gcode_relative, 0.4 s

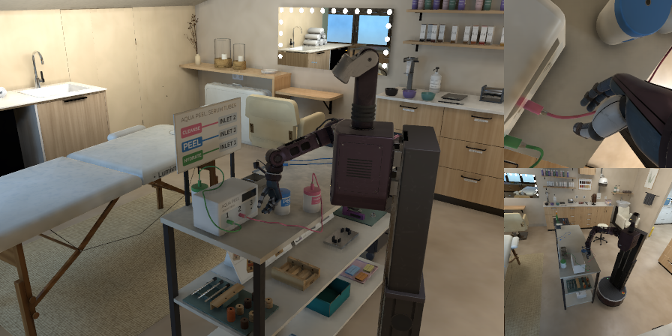R 408 -270 945, 34 69 -64, -39 -52 -76, 26, tips 12 20 105, 20 59 106, 6 59 106, -8 34 54, -18 33 48. Base. Camera 0 1270 1713, 26 -90 -35, -96 -28 0

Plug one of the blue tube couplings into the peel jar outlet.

G91 G1 X-0.7 Y-2.8 Z5.3 A-0.2 B-0.7 C1.5 S26.0
M100 (little) -0.4 -0.1 2.5
